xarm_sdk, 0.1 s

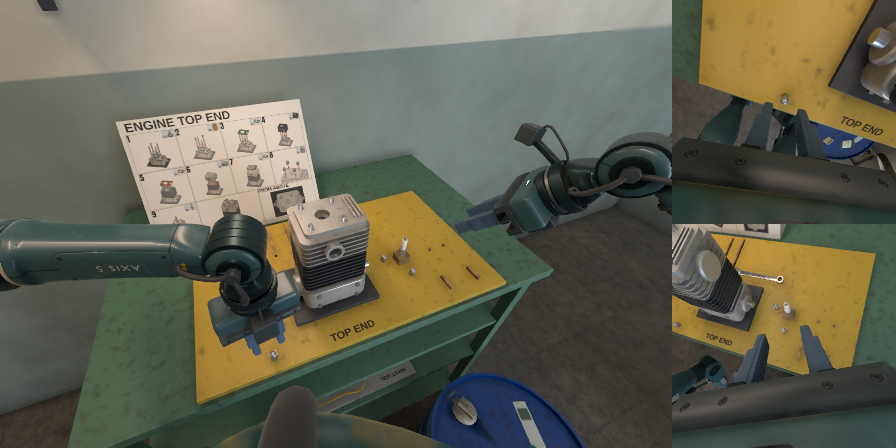R 456 -282 199, 50 44 -75, 67 -75 0, 40. L 346 70 75, 0 0 -100, 37 -93 0, 28. Base. Head -7 41. Camera 113 -10 515, 75 -9 -66, -12 -99 0
right.set_servo_cartesian([456.0, -282.4, 198.6, 179.7, -41.8, 42.1])
right.set_gripper_position(308)
left.set_servo_cartesian([346.0, 70.0, 75.1, 179.9, 0.0, 21.8])
left.set_gripper_position(219)
base.move(0.0, 0.0, 0.0)
head.move(-7.1, 41.2)

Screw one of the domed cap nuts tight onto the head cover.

right.set_servo_cartesian([451.8, -308.3, 178.0, 179.6, -41.7, 33.2])
left.set_servo_cartesian([345.3, 69.3, 73.9, 179.8, 0.2, 21.9])
